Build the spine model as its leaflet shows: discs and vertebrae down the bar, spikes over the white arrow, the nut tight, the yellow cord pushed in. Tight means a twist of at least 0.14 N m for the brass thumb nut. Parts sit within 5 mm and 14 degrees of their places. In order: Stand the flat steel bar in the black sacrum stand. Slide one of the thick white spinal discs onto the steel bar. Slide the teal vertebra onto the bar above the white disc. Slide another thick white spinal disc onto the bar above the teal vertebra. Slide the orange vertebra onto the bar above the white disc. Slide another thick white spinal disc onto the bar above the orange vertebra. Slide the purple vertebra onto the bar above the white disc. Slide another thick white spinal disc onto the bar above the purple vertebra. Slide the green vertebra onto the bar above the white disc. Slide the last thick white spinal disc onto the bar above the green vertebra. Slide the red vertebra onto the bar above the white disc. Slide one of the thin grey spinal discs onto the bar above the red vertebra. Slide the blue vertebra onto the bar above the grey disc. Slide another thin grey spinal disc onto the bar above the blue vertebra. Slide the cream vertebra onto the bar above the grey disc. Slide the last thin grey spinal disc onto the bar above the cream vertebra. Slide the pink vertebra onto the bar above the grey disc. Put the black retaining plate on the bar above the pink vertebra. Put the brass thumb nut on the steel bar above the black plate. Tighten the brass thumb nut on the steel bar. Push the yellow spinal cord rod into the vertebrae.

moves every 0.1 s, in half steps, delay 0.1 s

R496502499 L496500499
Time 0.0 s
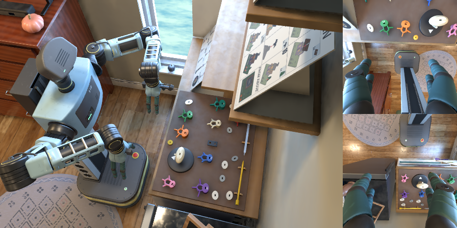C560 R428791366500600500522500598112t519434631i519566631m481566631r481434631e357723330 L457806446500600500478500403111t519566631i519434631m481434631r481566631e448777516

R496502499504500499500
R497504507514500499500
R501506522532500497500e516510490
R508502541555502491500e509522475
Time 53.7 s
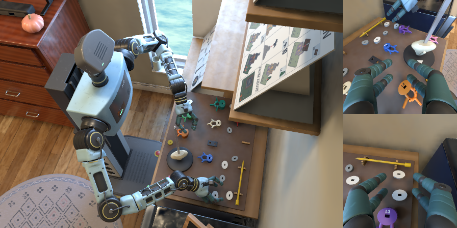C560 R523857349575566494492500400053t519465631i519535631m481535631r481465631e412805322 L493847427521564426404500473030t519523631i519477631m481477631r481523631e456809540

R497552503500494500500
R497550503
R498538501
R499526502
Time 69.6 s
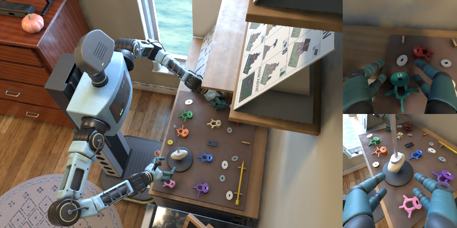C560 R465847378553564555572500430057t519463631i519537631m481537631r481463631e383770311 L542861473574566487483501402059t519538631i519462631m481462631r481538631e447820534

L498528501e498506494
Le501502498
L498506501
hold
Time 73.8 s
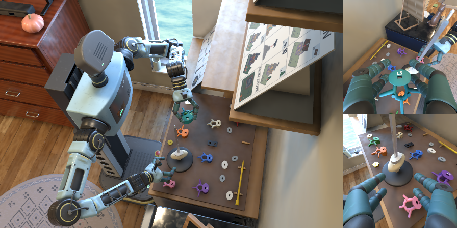C560 R465847378553564555572500430057t519463631i519537631m481537631r481463631e383770311 L490795415518565427403501477037t519526631i519473631m481471631r481530631e480803518

L441376466500512500500m500520494r500479494
L444382467500512500500m500521494
L453398471500510500500r500478494
L463422479m500522494
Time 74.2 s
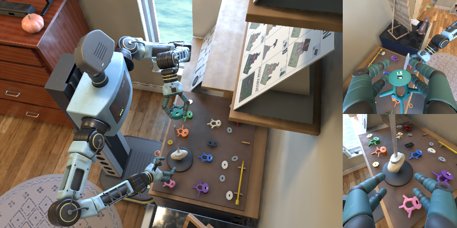C560 R465847378553564555572500430057t519463631i519537631m481537631r481463631e383770311 L481774409513566426401501484037t519526631i519473631m481471631r481530631e490791502

L476450488498504501500r500477494
L487476497m500523493
Lr500476493
Lm500524493r500475493
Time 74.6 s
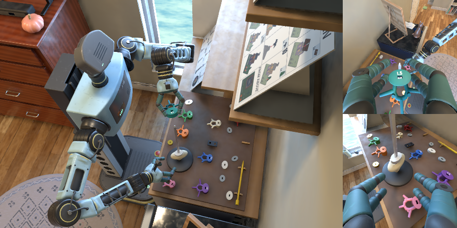C560 R465847378553564555572500430057t519463631i519537631m481537631r481463631e383770311 L478768407511566425401500485037t519526631i519473631m481471631r481530631e492786498

hold
Lm500525492r500474492
hold
Lm500526492r500473492
L499498504
Lm500527491r500472491
hold
Lm500528491r500471491
hold
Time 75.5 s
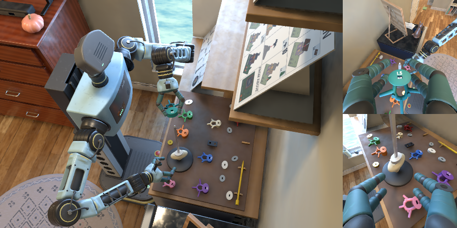C560 R465847378553564555572500430057t519463631i519537631m481537631r481463631e383770311 L478768407511565425401500485037t519526631i519473631m481471631r481529631e492786498

Lm500529490
Lr500470490
L499500490m500530490
L500502477m500530489r500469490
L503506458m500531489
L507508449r500468489
L506508453m500532489
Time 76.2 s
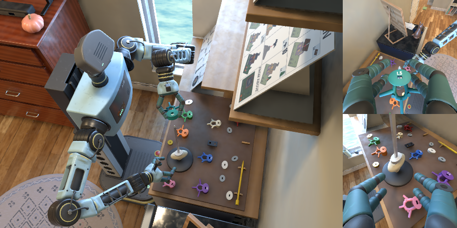C560 R465847378553564555572500430057t519463631i519537631m481537631r481463631e383770311 L478769402511565425401500485037t519526631i519473631m481471631r481529632e492786493

L504504466m500532488
L501502481m500533488r500467488
hold
Lm500534487r500466487
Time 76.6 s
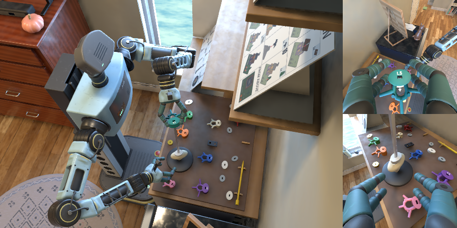C560 R465847378553564555572500430057t519463631i519537631m481537631r481463631e383770311 L479770396511566425401500485037t519526631i519473631m481471631r481529632e492785490

hold
Lr500465487
Lm500535486
hold
L499500504m500536486r500464486
L499504504
L499506502m500537485
L499508502r500463485
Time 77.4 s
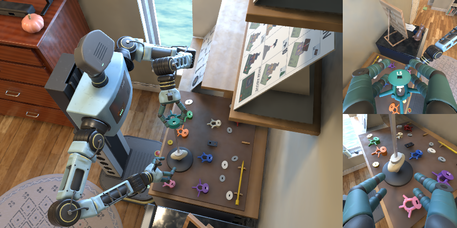C560 R465847378553564555572500430057t519463631i519537631m481537631r481463631e383770311 L480770396511565425401500485037t519526631i519473631m481471631r481529632e492786490

L499510502
L499510502m500538484
L497510503r500462484
L497510503
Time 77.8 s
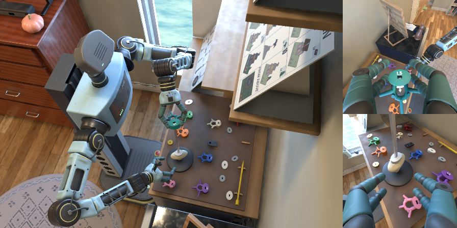C560 R465847378553564555572500430057t519463631i519537631m481537631r481463631e383770311 L480772395511565425401500485037t519526631i519473631m481471631r481529632e492787491

L497510503m500539483
L499510502r500461483
L499512502m500540483
L499512504
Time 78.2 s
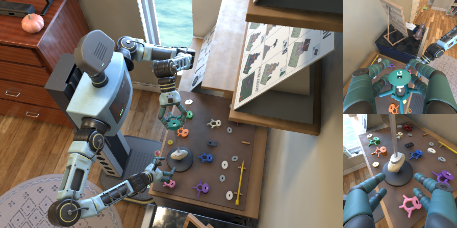C560 R465847378553564555572500430057t519463631i519537631m481537631r481463631e383770311 L479774395511565425401500485037t519526631i519473631m481471631r481529631e491789491

L499512504m500540482r500460482
L499510504
L499510502
hold
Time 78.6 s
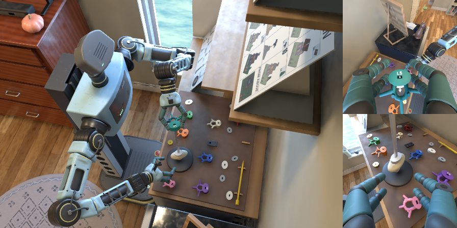C560 R465847378553564555572500430057t519463631i519537631m481537631r481463631e383770311 L480777396511565425401500485037t519526631i519473631m481471631r481529631e491790492

L497504503
hold
hold
hold
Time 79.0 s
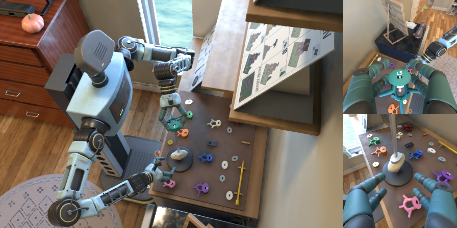C560 R465847378553564555572500430057t519463631i519537631m481537631r481463631e383770311 L479778396511565425401500485037t519526631i519473631m481471631r481529631e491791493

L499516502498500499500
L499536502496500499500
L499564504491498498500
L500588506489498499500
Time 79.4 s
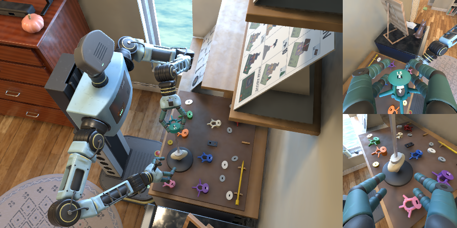C560 R465847378553564555572500430057t519463631i519537631m481537631r481463631e383770311 L480783395512563424401501485037t519526631i519473631m481471631r481529631e489795496

L497606505489500499500
L495620505491502498500
L495632503e448562561
L497644503496500499500e443556558
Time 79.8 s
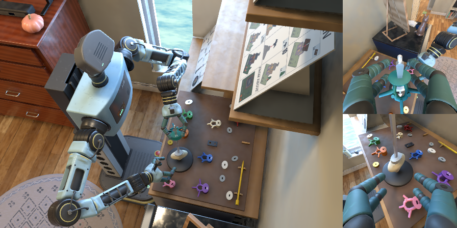C560 R465847378553564555572500430057t519463631i519537631m481537631r481463631e383770311 L480804396512559420401501485037t519526631i519473631m481471631r481529631e481808506

L497650503e443550550
L499650502e445546541
L497634503e454536529
L497610505
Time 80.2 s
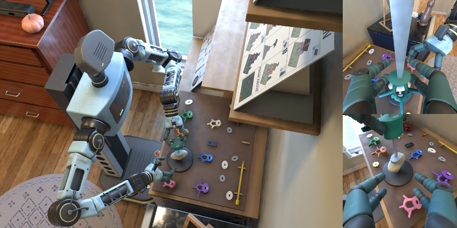C560 R465847378553564555572500430057t519463631i519537631m481537631r481463631e382770311 L479830395513558419401500485037t519526631i519473631m481471631r481529631e471816514

L497574505
L499544502
hold
hold
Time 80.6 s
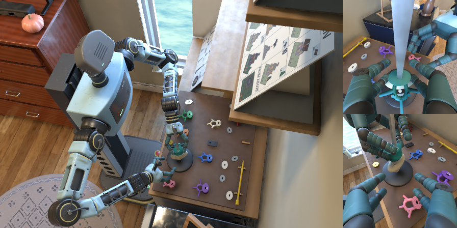C560 R465847378553564555572500430057t519463631i519537631m481537631r481463631e383770311 L479840395513558419401501485037t519526631i519473631m481471631r481529631e468819515

hold
Rt500503500i500496500m500496500r500504500 Lt500513500i500487500m500530488r500471488
Rt500506499i500491499m500491499r500509499 Lt500514500i500486500m500527490r500474490
Rt500502500i500497500m500497500r500503500 Li500488500m500525491r500476491
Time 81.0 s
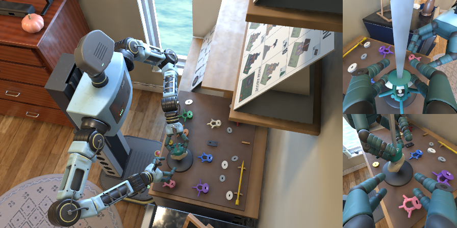C560 R465847378553564555572500430052t519466631i519534631m481534631r481465631e383770311 L479840395513558420401501485053t519535631i519466631m481470631r481529631e468819515

Rt500499500i500501500m500501500r500499500 L499500504m500524492r500478492
Lm500522492r500480493
Lm500521493r500482494
Lm500519494r500484495
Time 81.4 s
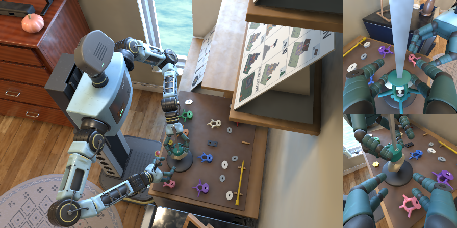C560 R465847378553564555572500430053t519465631i519534631m481535631r481465631e382770311 L479840395513558419401501485063t519540631i519460631m481470631r481529631e468819515

Lm500517495r500486496
Lm500515495r500488496
Lm500513496r500490497
Lm500511497r500491497
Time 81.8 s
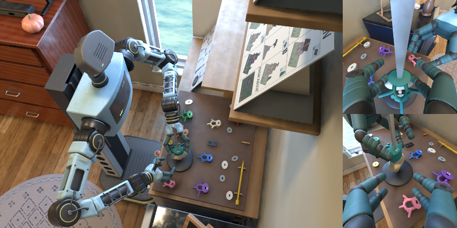C560 R465847378553564555572500430054t519465631i519535631m481535631r481465631e382770311 L479840395513558419401501485063t519540631i519460631m481470630r481530630e468819515

Lm500510498r500493498
Lm500508498r500495499
Lm500506499r500497499
Lm500504499r500498500
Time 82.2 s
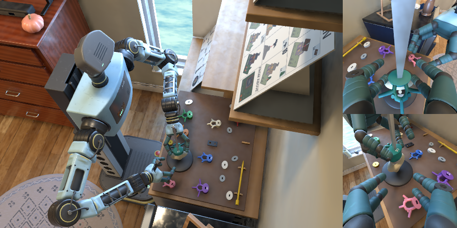C560 R465847378553564555572500430054t519465631i519535631m481535631r481465631e382770311 L479840395513558419401501485063t519540631i519460631m481470630r481530630e468819515

Lm500502500r500501500
Lm500501500r500502500
Lm500499501r500504501
Lm500497501r500506501
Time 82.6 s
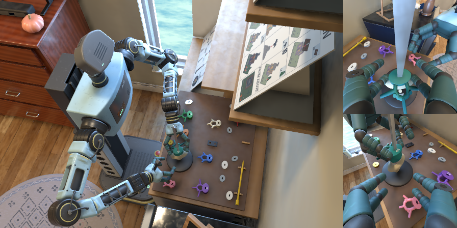C560 R465847378553564555572500430054t519465631i519535631m481535631r481465631e383770311 L479840396513558420401501485063t519540631i519460631m481469630r481532630e468819515

Lm500496501r500507501
Lm500494500r500506500
Lm500493500r500504500
hold
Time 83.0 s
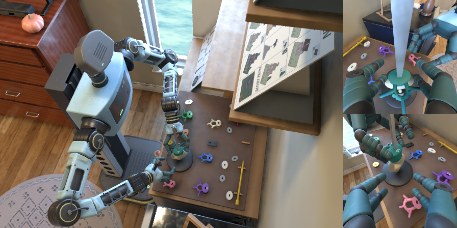C560 R465847378553564555572500430054t519465631i519535631m481535631r481465631e383770311 L479840395513558420401501485063t519540631i519460631m481463631r481539631e468819515

hold
R507496494499506498500 L497494511
R522490480499512498500 L495484530
R545484459499524498500 L492470558
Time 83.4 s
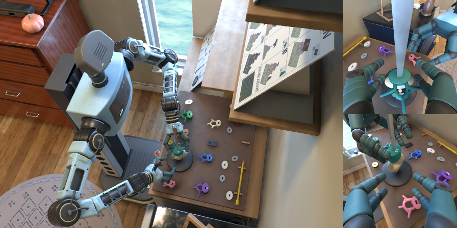C560 R466846376555564553569500428054t519465631i519535631m481535631r481465631e382770311 L479839397513558420401501485063t519540631i519460631m481460631r481540631e467818517

R571476440501536496500 L492456587
R592474426500546494500 L503458607502498501500
R605474419502552493500 L525470620504496501500
R614480421500556492500 L547486616506492500500e477404603
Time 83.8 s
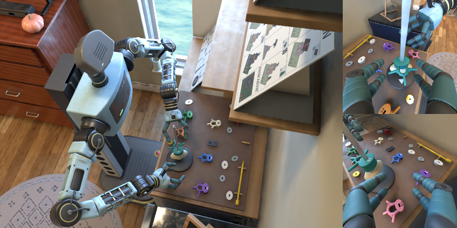C560 R481842364568562539550499413054t519465631i519535631m481535631r481465631e384773311 L480833414514559420401500483064t519540631i519460631m481460631r481540631e465808534

R622490427500558492500 L561494606507490502500
R628500436499560490500 L560496573509486502500
R633514447501562489500e584602520 L551496530509486502500
R634526461502562491500 L534498497507490502500
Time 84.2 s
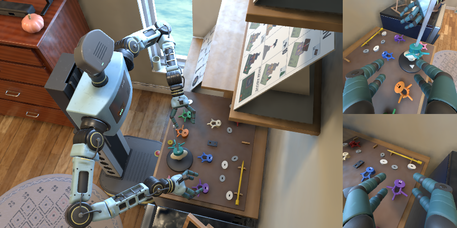C560 R504842352580559513517499402054t519465631i519535631m481535631r481465631e395787312 L490832428519563425403500476064t519540631i519460631m481460631r481540631e462796544

R634538475500560492500
R629548489500558492500
R622550499500554492500e605618603
R600546505498546492500e586604610
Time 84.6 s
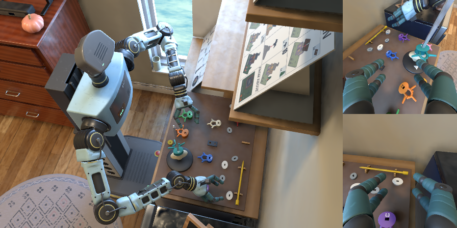C560 R529850347582555485483500401054t519465631i519535631m481535631r481465631e414807324 L493832427520564426403500474064t519540631i519460631m481460631r481540631e464798542

R572538506499534496500e564576597
R543526505499522498500
R519512503499512498500
hold
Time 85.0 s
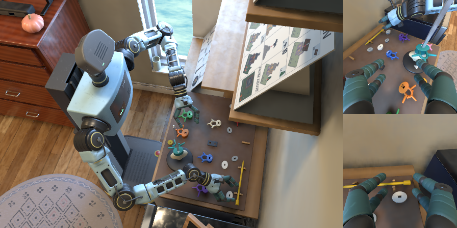C560 R539855348580554472467500406054t519465631i519535631m481535631r481465631e423817337 L493832427520564426403500474064t519540631i519460631m481460631r481540631e464798542

R498502501
hold
hold
hold
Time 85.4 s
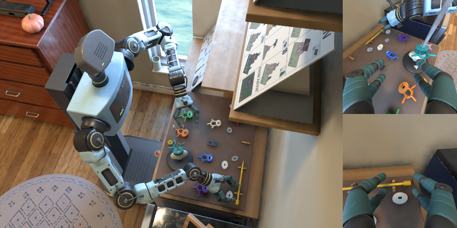C560 R539856348580553472467500406054t519465631i519535631m481535631r481465631e423817338 L493832427520564426403500474064t519540631i519460631m481460631r481540631e464798542

hold
L498500499
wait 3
R496518501e498512515
R497538503e495524528
R495550503e491532537
R497548503e493532537
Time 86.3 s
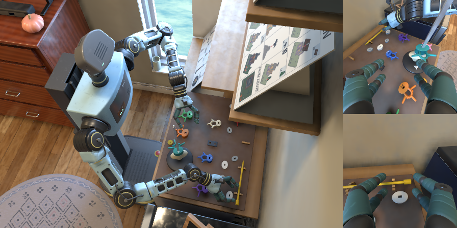C560 R539860348580553472467500406054t519465631i519535631m481535631r481465631e422820341 L493832427520564426403500474064t519540631i519460631m481460631r481540631e464798542

R496538501e495522530
R496526501e499514519
R496514499e501506510
R498506501e503502503
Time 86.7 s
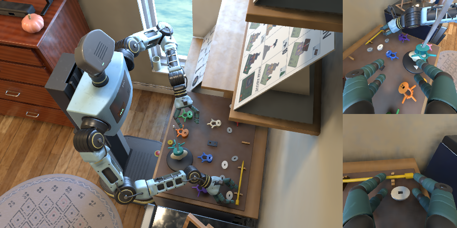C560 R538866348580553472467500406054t519465631i519535631m481535631r481465631e421824345 L493832427520564426403500474064t519540631i519460631m481460631r481540631e464798542

hold
hold
hold
Rt500511500i500490500m500489500r500510500
Rt500504500i500495500m500495500r500505500
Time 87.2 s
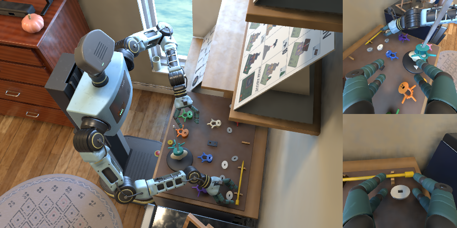C560 R538867348580553472466500406054t519465631i519535631m481535631r481465631e421824345 L493832427520564426403500474064t519540631i519460631m481460631r481540631e464798542

Rt500507499i500489499m500489499r500511499
Rt500509498i500485497m500485497r500516497
Rm500485497
Rt500508499i500489498m500486497r500515497
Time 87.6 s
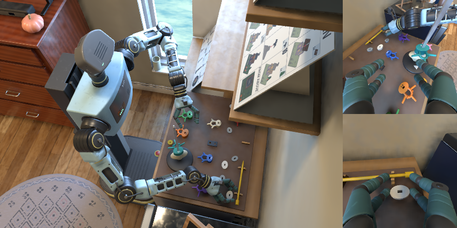C560 R538867348580553472467500406030t519476630i519522630m481528631r481472631e421824345 L493832427520564426403500474064t519540631i519460631m481460631r481540631e464798542

hold
Rt500496502i500508503m500497501r500503501
Rm500496500r500504500
hold
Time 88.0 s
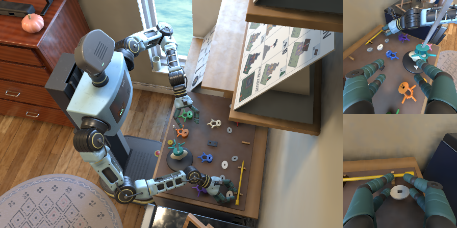C560 R538867348580553472467500406023t519479630i519518629m481528631r481472631e421823345 L493832427520564426403500474064t519540631i519460631m481460631r481540631e464798542

R499486498m500494500r500505500
R499464498m500494499r500506499
R494430502500498500500m500493499r500507499
R487400507500492500500m500493499e492476461 L498498499
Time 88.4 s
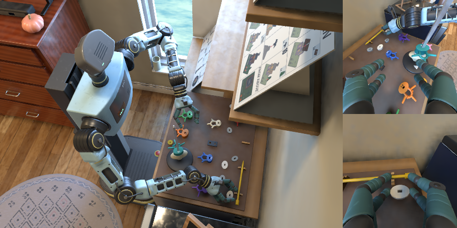C560 R538863348580553472467500406032t519475631i519524631m481528632r481472632e421823343 L493832427520564426403500474064t519540631i519460631m481460631r481540631e464798542

R473388515500478500500m500492499r500508499e478462440
R459394523500456500500m500491498r500509498e460446417
R445402533500440500500e448426404
R437404537500430500500m500490498r500510498
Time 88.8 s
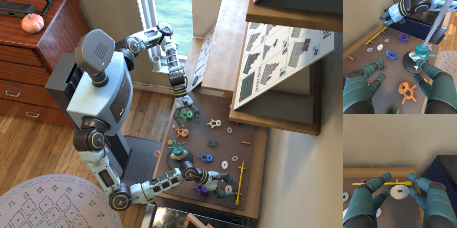C560 R534845351583553485483500401033t519475631i519524631m481528632r481472632e415814330 L493832427520564426403500474064t519540631i519460631m481460631r481540631e464798542

R432404540500428500500r500511498
R432402540502428499500m500489498
R432402540502428501500m500489497r500512497
R434402540502428501500m500488497
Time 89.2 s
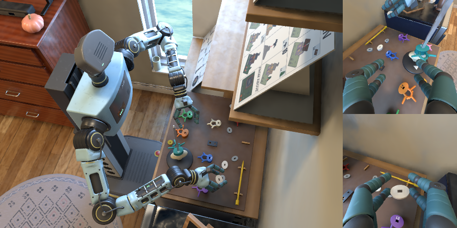C560 R522828359582553521525499403033t519475631i519525631m481528632r481472632e406795316 L493832427520564426403500474064t519540631i519460631m481460631r481540631e464798542

R434400540502428499500r500513497
R434398542502426499500m500487497
R432398542502426499500r500514497
R433398544504424499500m500486496r500514496
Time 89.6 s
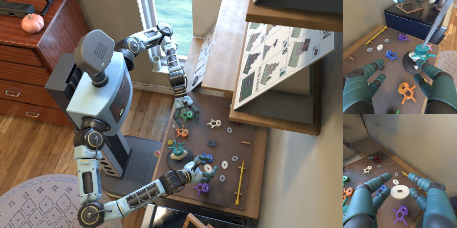C560 R510811367565554553563499423033t519475631i519525631m481527632r481472632e402784312 L493832427520564426403500474064t519540631i519460631m481460631r481540631e464798542

R433398544504424499500
R433398544504424499500m500485496r500515496
R433398544502426499500m500485496
R432400542500426500500r500516496
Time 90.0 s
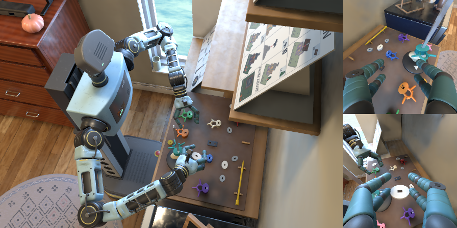C560 R498793375536553577591500458033t519475631i519525631m481527631r481473632e408784313 L493832427520564426403500474064t519540631i519460631m481460631r481540631e464798542

R434404542500428500500m500484496r500516495
R438408541501432502500m500484495r500517495
R447422534501442502500m500483495
R460440527501456502500r500518495
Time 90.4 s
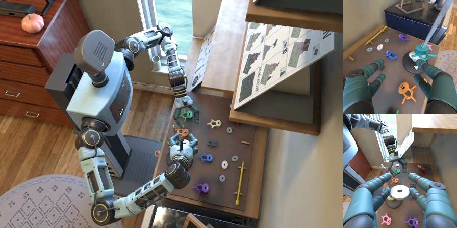C560 R486777382502553584600500498033t519475631i519525631m481527631r481473631e422784317 L493832427520564426403500474064t519540631i519460631m481460631r481540631e464798542

R472460518502470499500m500482495
hold
Rm500481495r500519494
hold
